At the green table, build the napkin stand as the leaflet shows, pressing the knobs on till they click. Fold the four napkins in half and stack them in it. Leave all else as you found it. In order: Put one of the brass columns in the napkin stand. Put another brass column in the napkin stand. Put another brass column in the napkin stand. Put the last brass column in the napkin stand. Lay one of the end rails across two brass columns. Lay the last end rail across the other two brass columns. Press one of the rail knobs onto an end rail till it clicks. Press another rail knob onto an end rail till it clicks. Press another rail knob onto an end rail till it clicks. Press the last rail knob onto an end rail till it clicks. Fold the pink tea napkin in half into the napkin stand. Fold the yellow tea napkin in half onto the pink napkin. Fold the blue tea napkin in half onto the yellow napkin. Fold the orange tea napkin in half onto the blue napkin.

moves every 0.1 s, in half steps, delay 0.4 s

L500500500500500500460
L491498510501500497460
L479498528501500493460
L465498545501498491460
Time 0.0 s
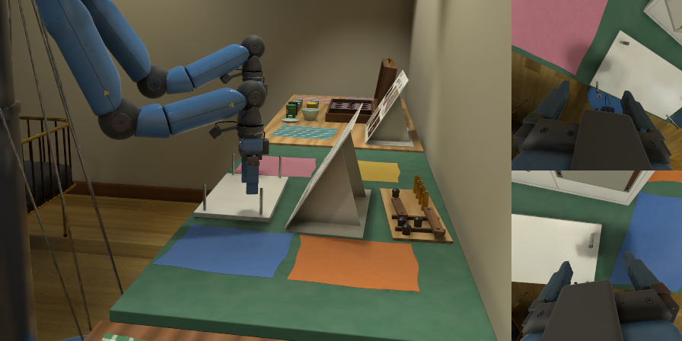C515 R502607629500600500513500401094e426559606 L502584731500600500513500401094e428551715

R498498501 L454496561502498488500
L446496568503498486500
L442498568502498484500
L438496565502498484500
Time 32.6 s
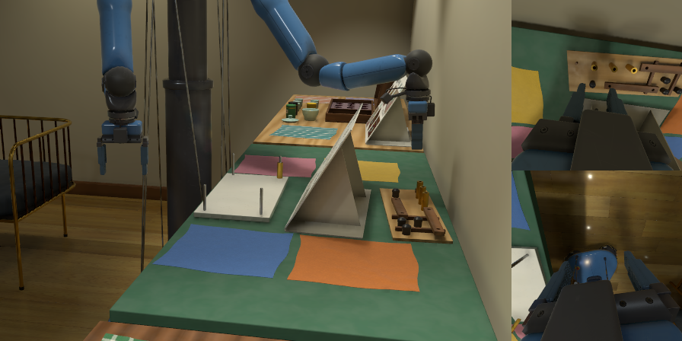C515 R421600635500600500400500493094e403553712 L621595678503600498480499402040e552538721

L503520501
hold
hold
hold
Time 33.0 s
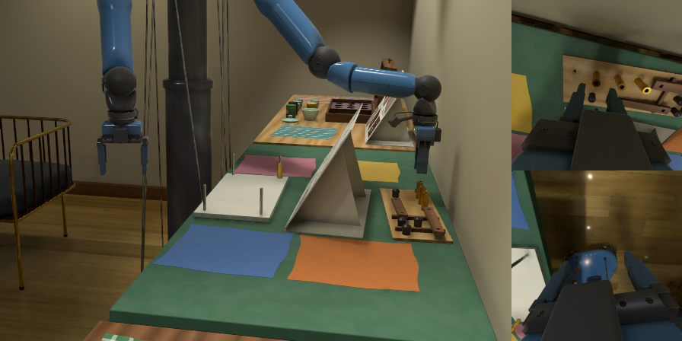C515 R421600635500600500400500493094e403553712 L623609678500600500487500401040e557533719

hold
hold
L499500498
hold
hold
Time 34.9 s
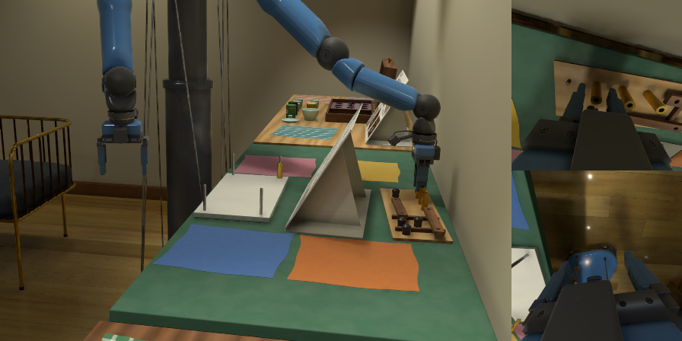C515 R421600635500600500400500493094e403553712 L624620678500600500488500401040e562528716

hold
hold
hold
hold
hold
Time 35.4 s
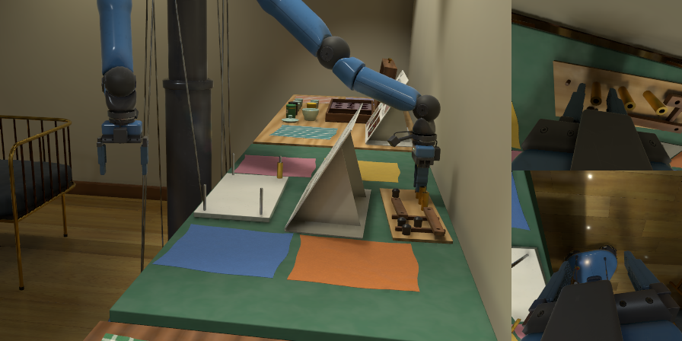C515 R421600635500600500400500493094e403553712 L624621678501600500488500401036e562527716

hold
L501492502
L501484502
L498474501
L497464499
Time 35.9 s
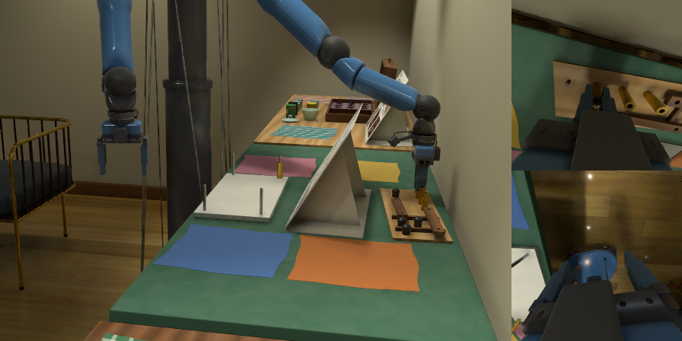C515 R421600635500600500400500493094e403553712 L624621678501600500488500401017e562527716

L497456497500504500500
L493448494500508500500
L485432491499510498500
L478418490497514497500
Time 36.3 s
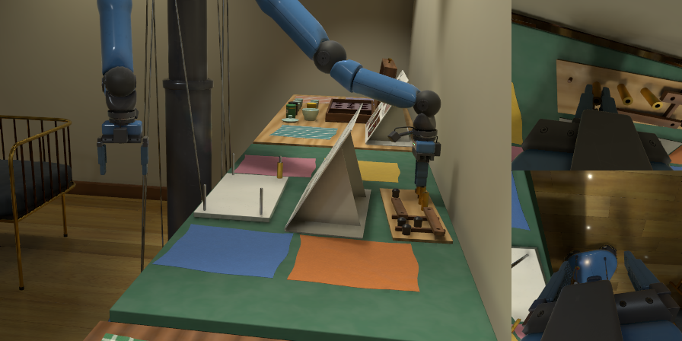C515 R421600635500600500400500493094e403553712 L624615678501600500488500401017e558532718

L475412491496516495500
L469412494495516493500
L465414493493516490500
L461416495492518486500
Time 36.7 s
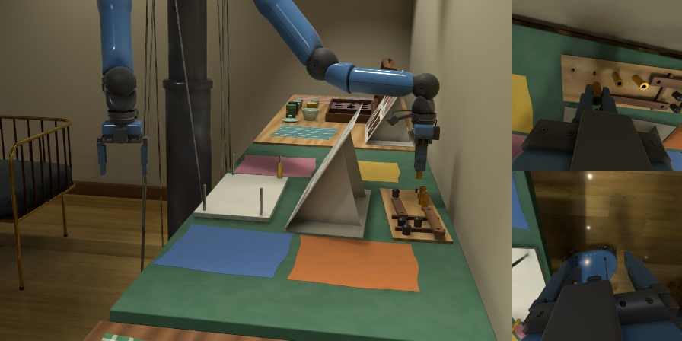C515 R421600635500600500400500493094e403553712 L621600676502600498480499402017e552538721

L455420497491518484500
L451424497489518483500
L447426498487518479500
L444428500489518479500
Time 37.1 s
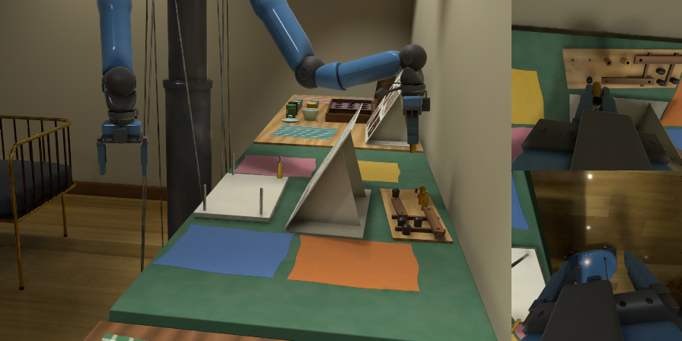C515 R421600635500600500400500493094e403553712 L613581675510599492467496406017e544544724

L442430501489520479500
L440434501488520477500
L434438502488520477500
L429444502489520479500
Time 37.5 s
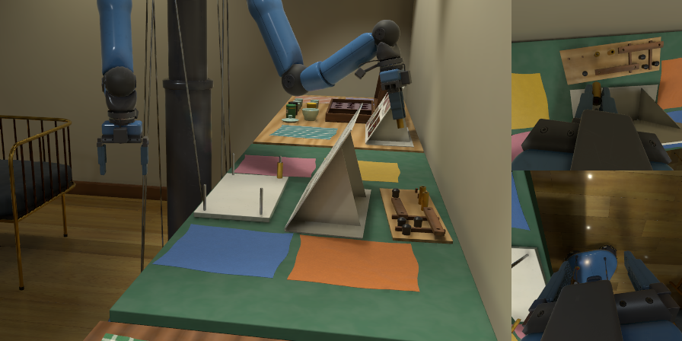C515 R421600635500600500400500493094e403553712 L601565675523595481454494411017e534550728

L424456504492522482500
L417472509496524484500
L414494512502526488500
L416516516507524495500
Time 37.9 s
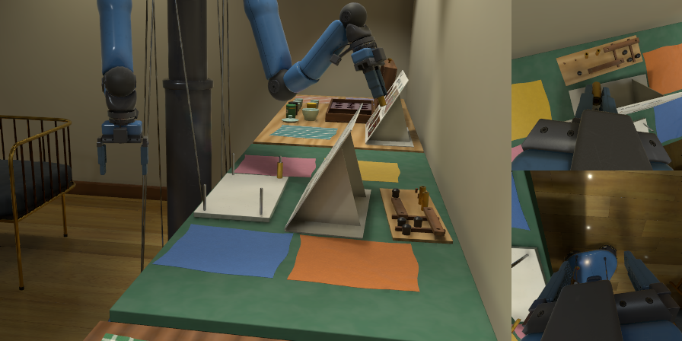C515 R421600635500600500400500493094e403553712 L587551675535588468440496420017e524555733

L421540518513522501500
L426556520517522504500
L428560524518520507500
L429560528519518509500
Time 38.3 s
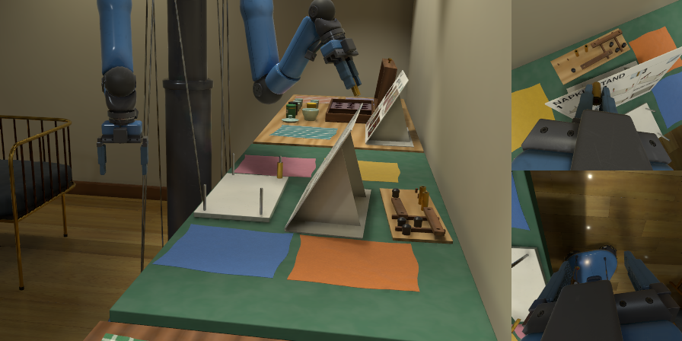C515 R421600635500600500400500493094e403553712 L570548678537585462427501431017e515558739

L431560531519518509500
L430558536519518509500
L428554541519516509500
L429550543516516508500
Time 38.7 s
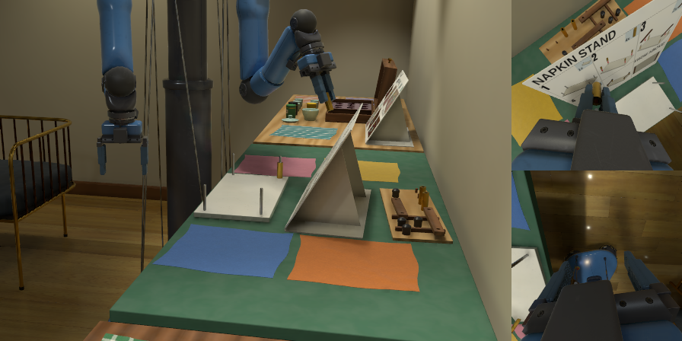C515 R421600635500600500400500493094e403553712 L552562684527591470416507445017e502559753

L429548543515516509500
L430544545515516509500
L430542549515516509500
L429540552512516508500
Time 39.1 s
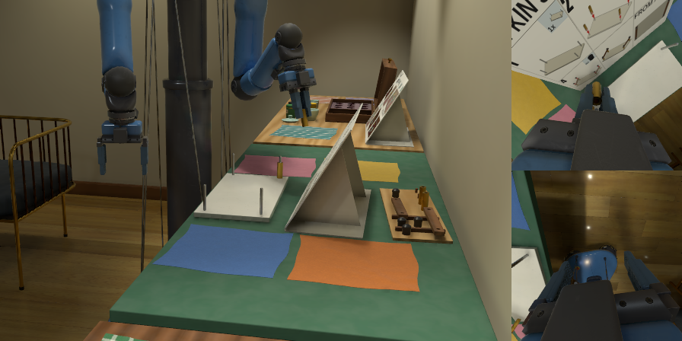C515 R421600635500600500400500493094e403553712 L536574692518596480410508458017e496558767

L427536553512516508500
L427532554512516508500
L430530556510516509500
L430528556508516510500
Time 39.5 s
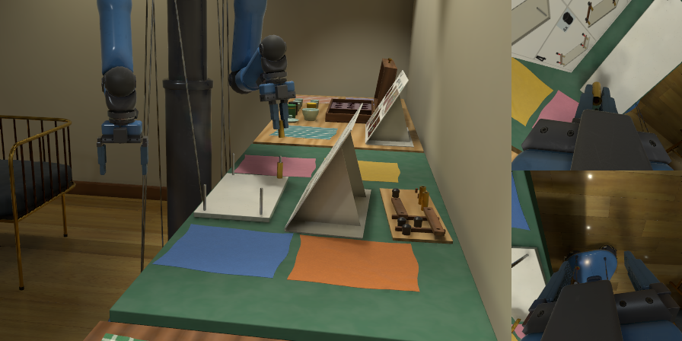C515 R421600635500600500400500493094e403553712 L520584703511599489405507470017e495554782

L435526551508514508500
L442522544507512506500
L454516535507510506500
L468510527504508505500
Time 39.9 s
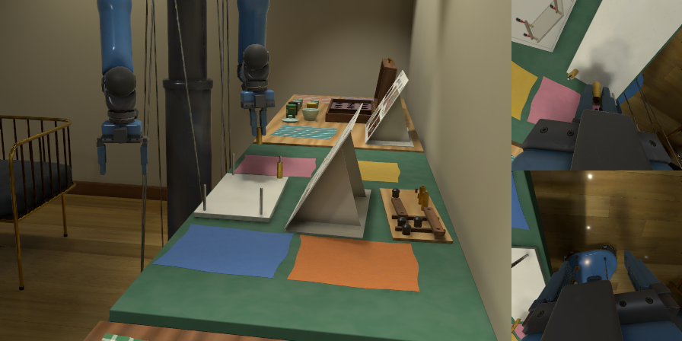C515 R421600635500600500400500493094e403553712 L504591716504600496402503483017e504548796

L482506514
hold
hold
hold
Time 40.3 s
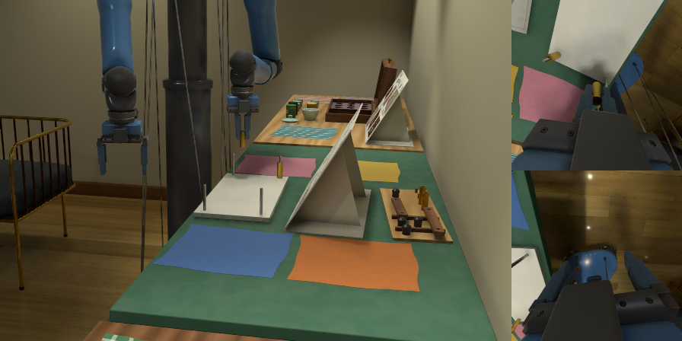C515 R421600635500600500400500493094e403553712 L494595724501600500400501491017e518545800

L494498500
L488500503
L485504506
L482506508
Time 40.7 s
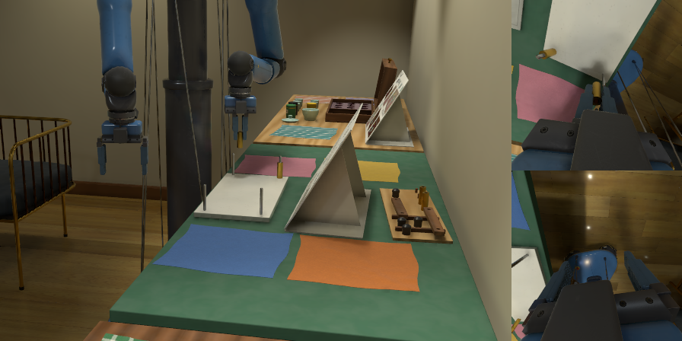C515 R421600635500600500400500493094e403553712 L493596724500600500400500491017e519545800

L483510507501500502500
L486514504
L490514502
L494510502
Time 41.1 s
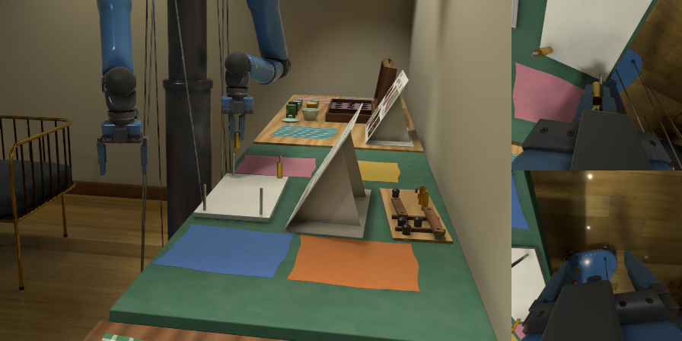C515 R421600635500600500400500493094e403553712 L490596726500600500400500491017e525545797

hold
hold
hold
L500502500
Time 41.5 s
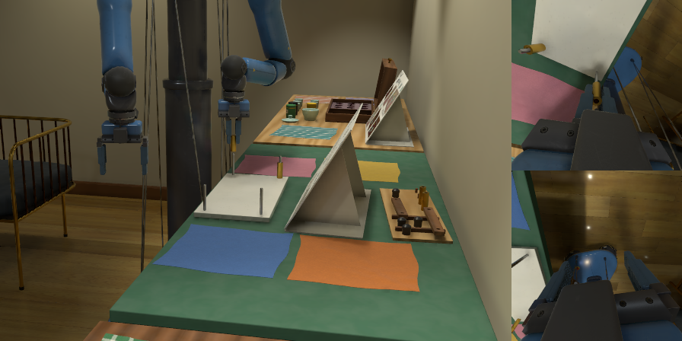C515 R421600635500600500400500493094e403553712 L488599726500600500400500491017e527545796

L500506500
L500510500
L501510502499500498500
L501510502
L500510500
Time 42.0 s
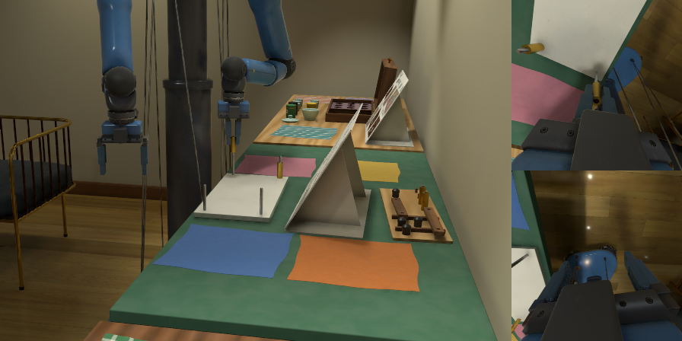C515 R421600635500600500400500493094e403553712 L488600726500600500400500491017e527545796

L500510500
L500510500
L500510500
L500510500
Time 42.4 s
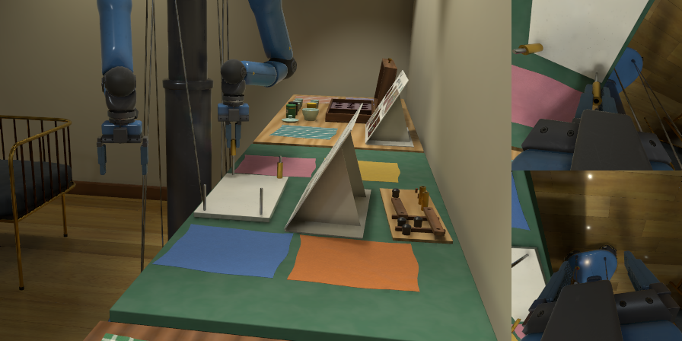C515 R421600635500600500400500493094e403553712 L488603726500600500400500491017e528545796

L500510500
L500510500
L500510500
L500510500
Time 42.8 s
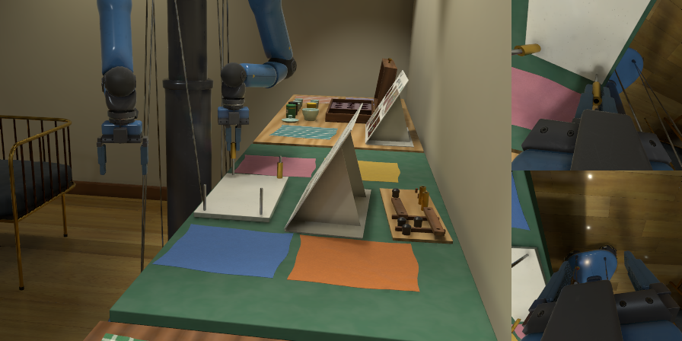C515 R421600635500600500400500493094e403553712 L488605726500600500400500491017e528545796

L500510500
L500510500
L500510500
L500510500
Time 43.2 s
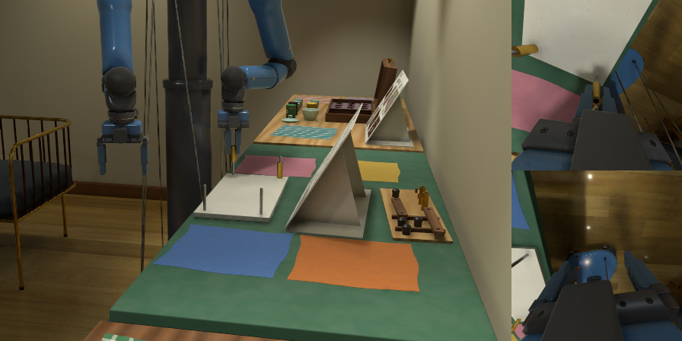C515 R421600635500600500400500493094e403553712 L488608726500600500400500491017e528545796

L500510500
L500510500
L498510501
L498510501
